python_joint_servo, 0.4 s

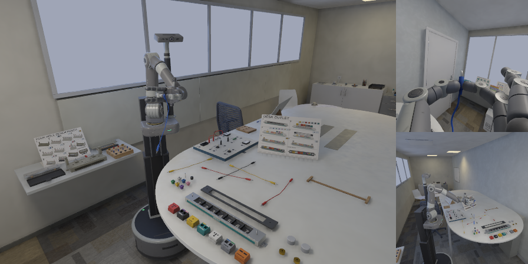R joints 23 2 41 124 76 -77 64, 670 -25 540, 85 -51 16, -52 -85 8, 4, tips 0 -16 159, 30 95 176, 0 11 161, -30 95 176. Torso joints 973. Base. Camera 1912 -260 798, -89 30 -35, 33 95 -2
arm.servo_j([0.406, 0.037, 0.720, 2.169, 1.331, -1.338, 1.113])
arm.gripper.move(0.004)
arm.move_thumb(0.000, -0.016, 0.159)
arm.move_index(0.030, 0.095, 0.176)
arm.move_middle(0.000, 0.011, 0.161)
arm.move_ring(-0.030, 0.095, 0.176)
torso.move(0.973)
base.move(0.000, 0.000, 0.000)

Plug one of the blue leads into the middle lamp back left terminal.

arm.servo_j([0.401, 0.038, 0.724, 2.167, 1.341, -1.348, 1.111])
arm.gripper.move(0.000)
arm.move_thumb(0.000, -0.009, 0.154)
arm.move_index(0.030, 0.094, 0.176)
arm.move_middle(0.000, -0.002, 0.153)
arm.move_ring(-0.030, 0.094, 0.176)
base.move(0.025, 0.002, 0.179)
